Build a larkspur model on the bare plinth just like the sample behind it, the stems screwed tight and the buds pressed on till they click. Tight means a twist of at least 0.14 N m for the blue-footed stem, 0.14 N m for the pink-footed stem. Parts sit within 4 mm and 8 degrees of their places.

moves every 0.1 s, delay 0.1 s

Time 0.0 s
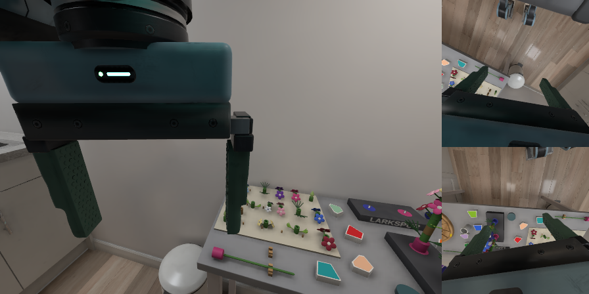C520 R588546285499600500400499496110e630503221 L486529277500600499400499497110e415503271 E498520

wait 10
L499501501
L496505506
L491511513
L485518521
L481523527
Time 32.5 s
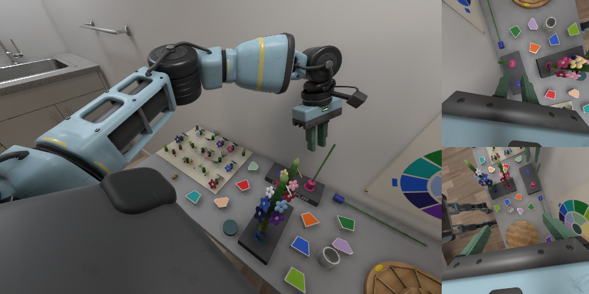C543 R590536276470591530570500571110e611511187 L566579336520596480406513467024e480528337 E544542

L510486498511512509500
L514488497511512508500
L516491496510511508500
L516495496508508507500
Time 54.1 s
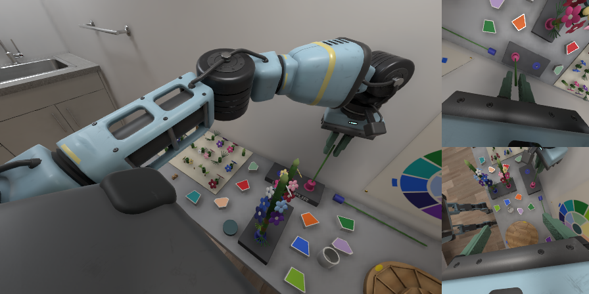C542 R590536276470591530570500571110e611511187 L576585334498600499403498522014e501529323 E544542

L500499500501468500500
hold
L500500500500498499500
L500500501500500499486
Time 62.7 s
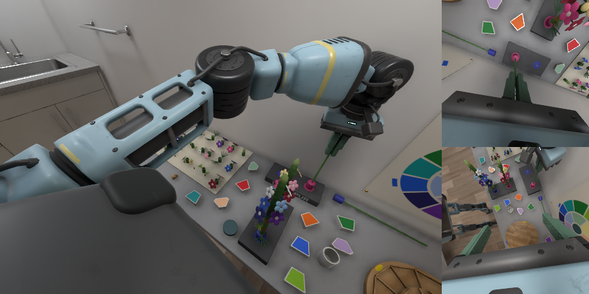C543 R590536276470591530570500571110e611511187 L576585334499600500423499563004e500529324 E544542

L500500500500552500510
L500500500500533500500
hold
hold
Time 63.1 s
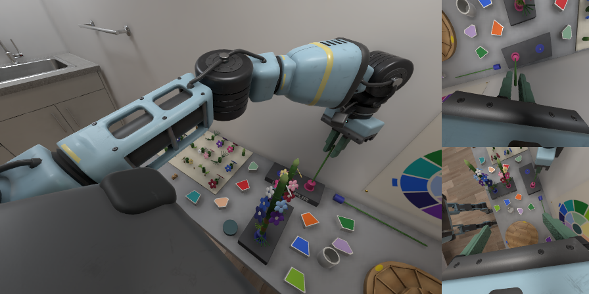C543 R590536276470591530570500571110e611511187 L576585334499600500462500593014e500530324 E544542

L500500500500496500500
L500500500500477500500
L500500500500456500500
L500500500500446500500
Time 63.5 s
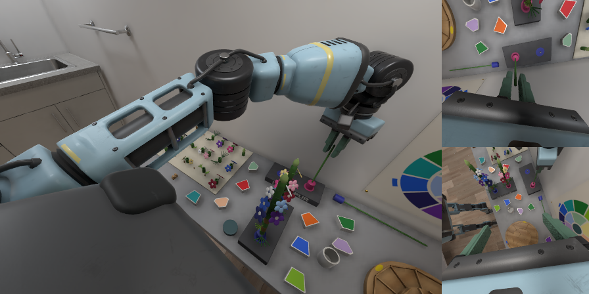C543 R590536276470591530570500571110e611511187 L576585334499600500434499575014e500530324 E544542

L500500500500445500500
L500500500500445500500
L500500500500448500500e501494498
L500500500500467500500
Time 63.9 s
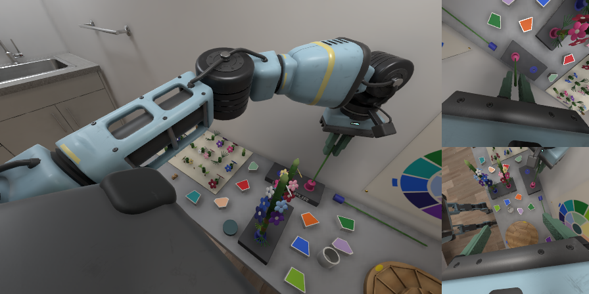C543 R590537276470591530570500571110e611511187 L576586334498600499400498504014e500529323 E544542

hold
hold
L500499501500500500486
L500499500
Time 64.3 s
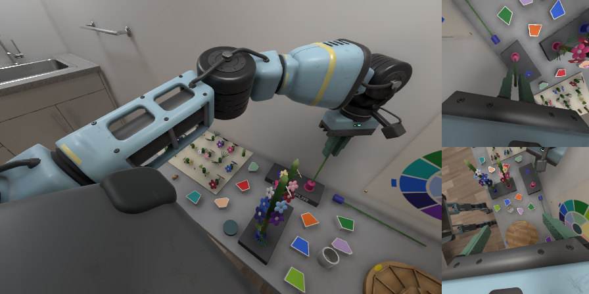C543 R590537276470591530570500571110e611511187 L576586335498600500400498494009e501529323 E544542

hold
hold
L501500500500504500500
L500500500500523500500
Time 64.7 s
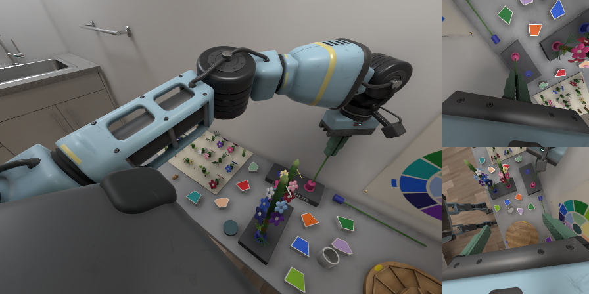C543 R590537276470591530570500571110e611511187 L576586335498600500400498496004e501529323 E544542

L500500499500544500500
L500500500500554500500
L500500500500555500500
L500500500500555500500
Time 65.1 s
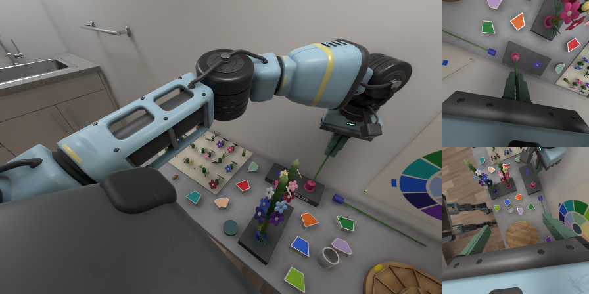C543 R590537276470591530570500571110e611511187 L576586335499600500416499555004e500530324 E544542

L500500500500552501510
L500500500500533501500
hold
hold
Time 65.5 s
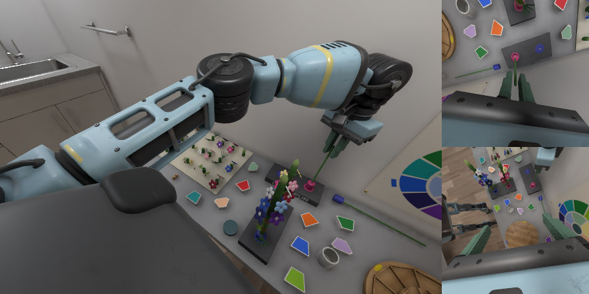C543 R590537276470591530570500571110e611511187 L576586335498600500463500593014e501532324 E544542

L500500500500496500500
L500500500500477500500
L500500500500456500500
L500500500500446499500e499494500
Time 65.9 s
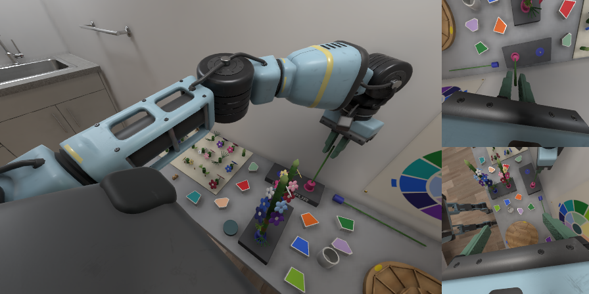C543 R590537276470591530570500571110e611511187 L576586335498600500442499581014e501532324 E544542

Re500503501 L500500500500445499500
L500500500500445500500e500496499
L499502500500449501500
L501496500500467499500
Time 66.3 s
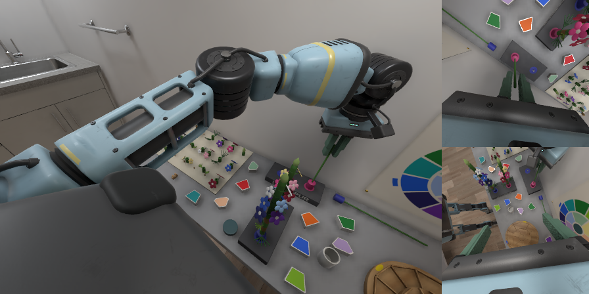C543 R590536276470591530570500571110e611511187 L576585334498600500400498504014e500528323 E544542

L500501499500488500500
hold
L500500500500501500486
hold
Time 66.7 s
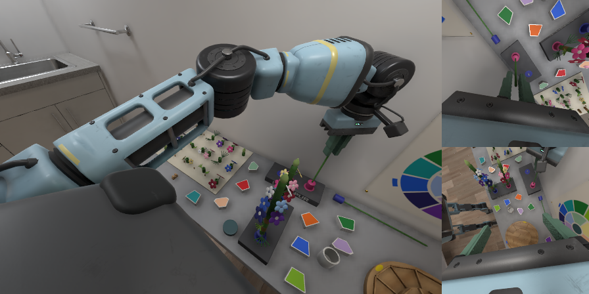C543 R590536276470591530570500571110e611511187 L576585334498600500400498494005e500528323 E544542

hold
hold
L500500500500504500500
L500500500500523500500
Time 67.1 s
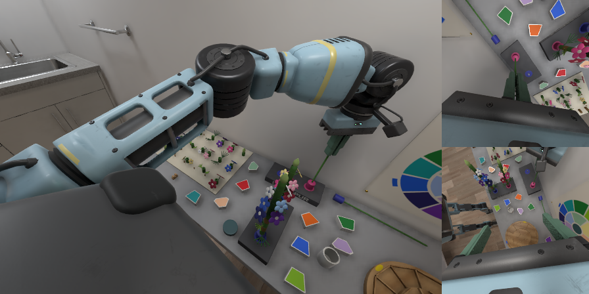C543 R590536276470591530570500571110e611511187 L576585334499600500400499496004e500528323 E544542

L500500501500543500500
L500500500500553500500
L501500500500555500500
L501500500500556500500
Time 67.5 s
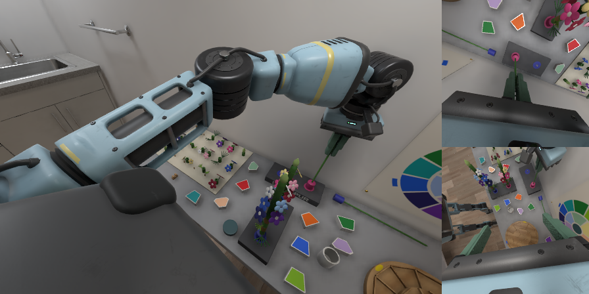C543 R590536276470591530570500571110e611511187 L576585334499600500416499555004e500529324 E544542

L500500500500552500510
L500500500500533500500
hold
hold
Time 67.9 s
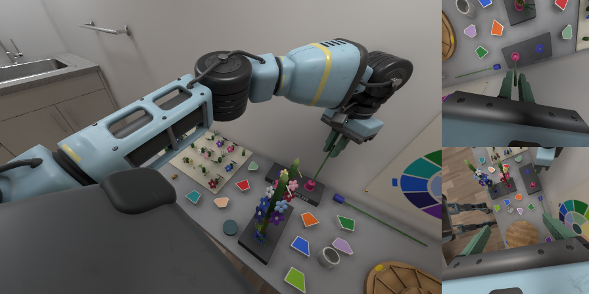C543 R590536276470591530570500571110e611511187 L576585334499600500463500593014e500531324 E544542

L500500500500496501500
L500500500500477500500
L501500500500456500500e500495498
L500500500500446500500
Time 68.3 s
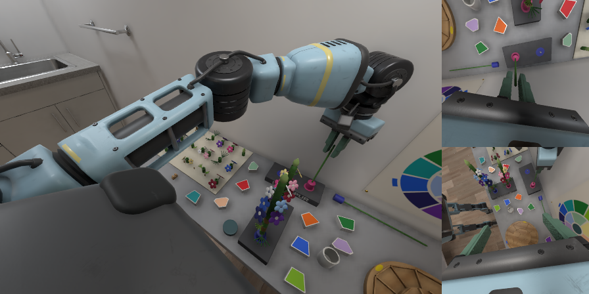C543 R590536276470591530570500571110e611511187 L576585334499600500442500582014e500531324 E544542

L500500500500445500500
L500500500500445500500
L500500500500448500500
L500500500500467500500
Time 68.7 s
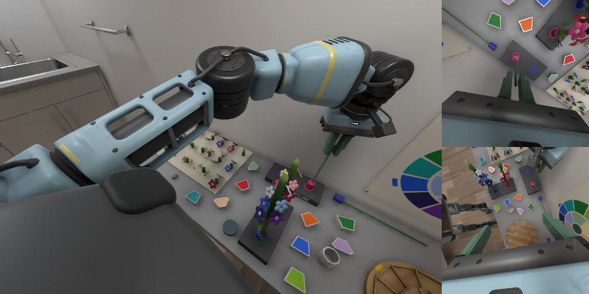C543 R590536276470591530570500571110e611511187 L576585334498600500400498504014e500529323 E544542

hold
hold
L500500500500500500486
hold
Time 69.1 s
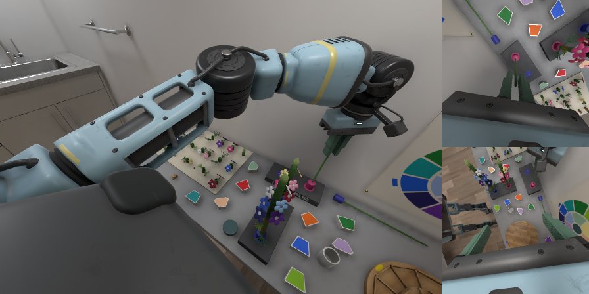C543 R590536276470591530570500571110e611511187 L576585334498600499400498494005e500529323 E544542

hold
hold
L500500500500504500500
L500500500500523500500
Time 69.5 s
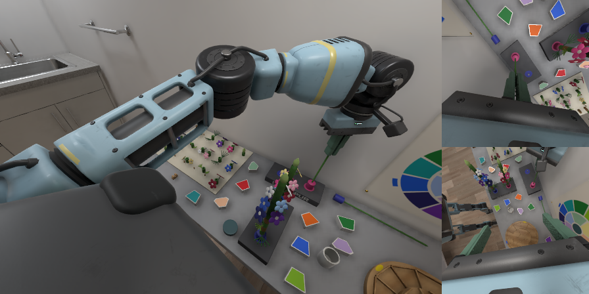C543 R590536276470591530570500571110e611511187 L576585334498600500400498496004e500529323 E544542

L500500500500544500500
L500500500500554500500
L500500500500555500500
L500500500500555500500e500499500
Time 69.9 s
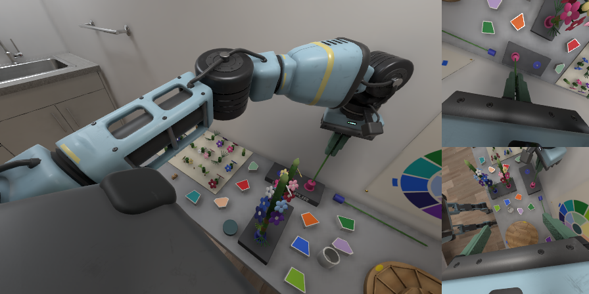C543 R590536276470591530570500571110e611511187 L576585334499600500423499563004e500530324 E544542

L500500500500552500510
L500500500500533500500
L500500500500512500500
hold
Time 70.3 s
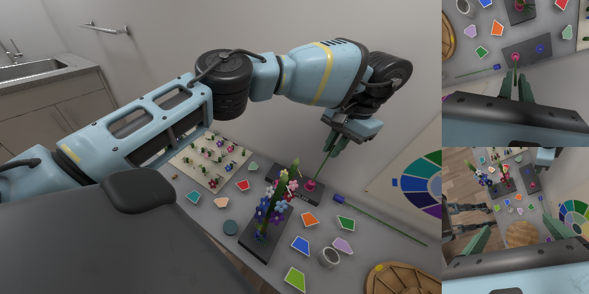C543 R590536276470591530570500571110e611511187 L576585334499600499463500593014e500530324 E544542

L500500500500496500500
L500500500500477500500
L500500500500456500500
L500500500500446500500
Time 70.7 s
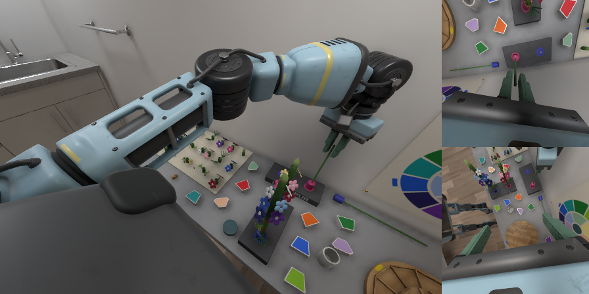C543 R590536276470591530570500571110e611511187 L576585334499600500434500575014e500530324 E544542

L500500500500445500500
L500500500500445500500
L501500500500448500500
L501500500500467500500
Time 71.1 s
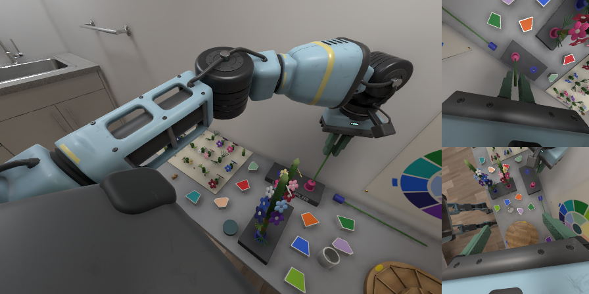C543 R590536276470591530570500571110e611511187 L576585334499600500400499504014e500529323 E544542

hold
hold
L499500500500500500486
hold
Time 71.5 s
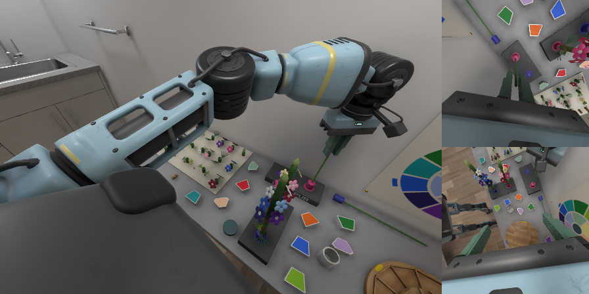C543 R590536276470591530570500571110e611511187 L576585334499600500400499494007e500529323 E544542

hold
hold
L501500500500504500500
L500500500500523500500
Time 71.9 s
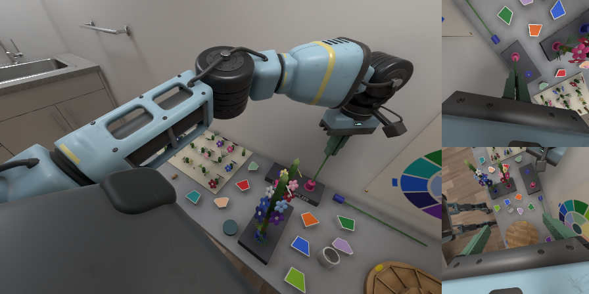C543 R590536276470591530570500571110e611511187 L576585334499600500400499496004e500529323 E544542

L500500500500544500500e500499500
L500500500500554500500
L501500500500555500500
L500500500500555500500
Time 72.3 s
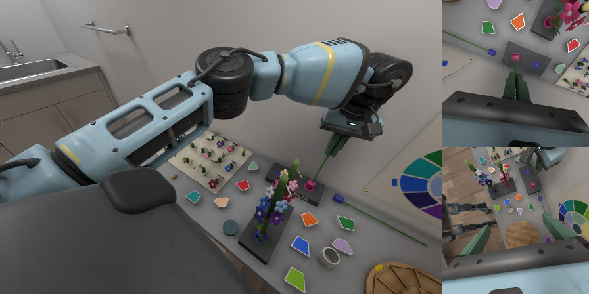C543 R590536276470591530570500571110e611511187 L576585334499600500423499563004e500530324 E544542

L500500500500552500510
L500500500500533500500
hold
L500500500
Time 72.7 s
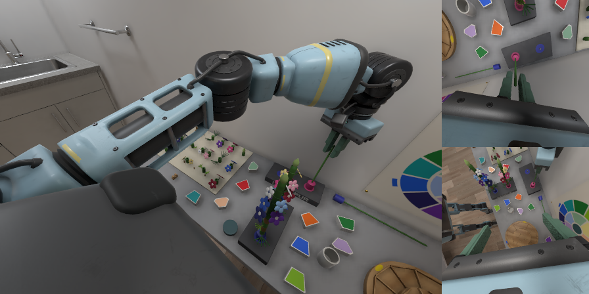C543 R590536276470591530570500571110e611511187 L576585334499600500462500593014e500531324 E544542

L500500500500496500500
L500500500500477500500
L500500500500456500500
L500500500500447500500
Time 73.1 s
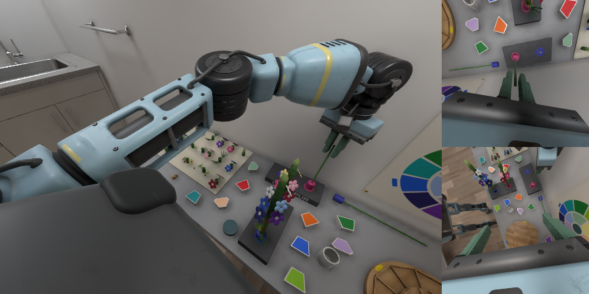C543 R590536276470591530570500571110e611511187 L576585335499600500434500575014e500531324 E544542

L500500500500445500500e502494498
L500500500500445500500
L500500500500448500500
L500500500500467500500
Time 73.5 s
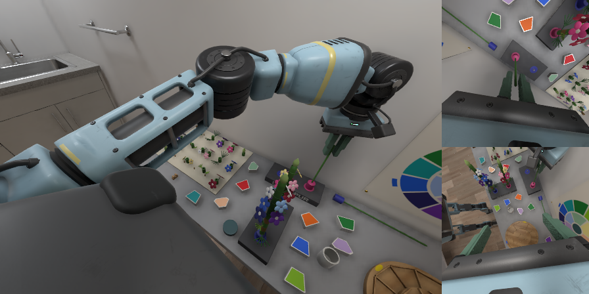C542 R590536276470591530570500571110e611511187 L576586335498600500400498504014e500529323 E544542

hold
hold
L500500500500500500486
hold
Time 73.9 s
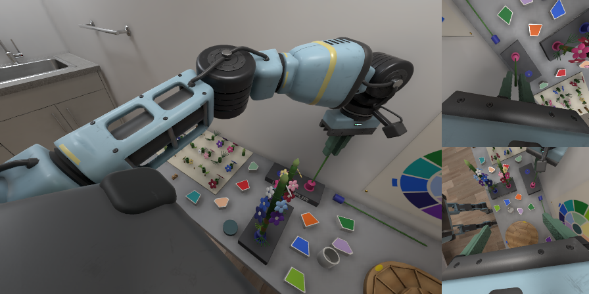C543 R590536276470591530570500571110e611511187 L576585334498600500400498494014e500529323 E544542

hold
hold
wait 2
L500500500500523500500
L500500500500547500500
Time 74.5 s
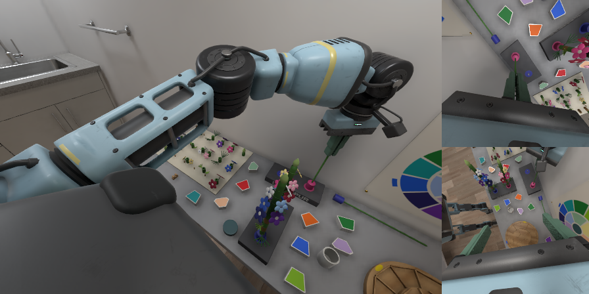C543 R590536276470591530570500571110e611511187 L576585335499600500400499497004e500529323 E544542

L500500500500555500500
L500500500500555500500
L500500500500555501500
L500500500500551501500
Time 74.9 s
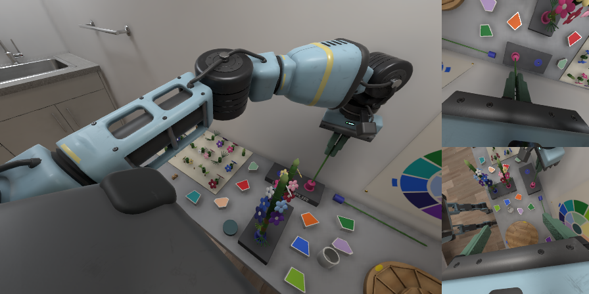C543 R590536276470591530570500571110e611511187 L576585334499600500423499564004e500530324 E544542

L500500500500532500500
L500500500500512500500
hold
hold
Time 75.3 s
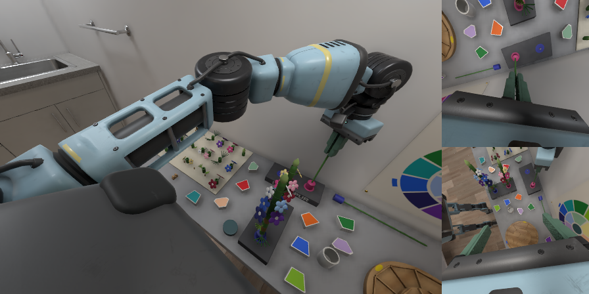C543 R590536276470591530570500571110e611511187 L576585334499600500462500593004e500531324 E544542

L500500500500500500516
hold
hold
hold
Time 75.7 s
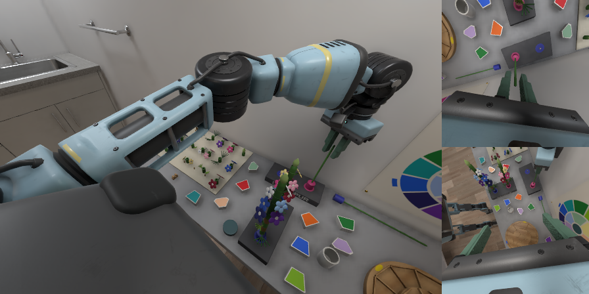C543 R590536276470591530570500571110e611511187 L576585334499600500463500593020e500531324 E544542

L500500500500496500500
L500500500500479500500
L500500500500464500500e501496499
L500500500500473500500
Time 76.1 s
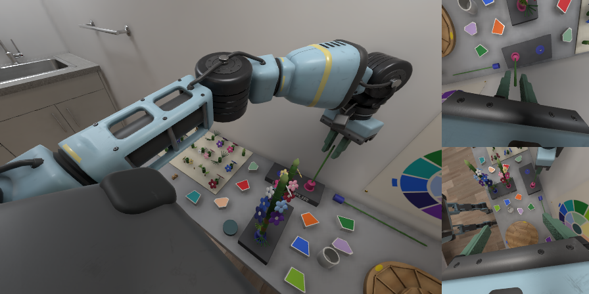C543 R590536276470591530570500571110e611511187 L576585334499600500444500583020e500530324 E544542

L500500500500490500500
hold
hold
R499509506501500501460 L500492500
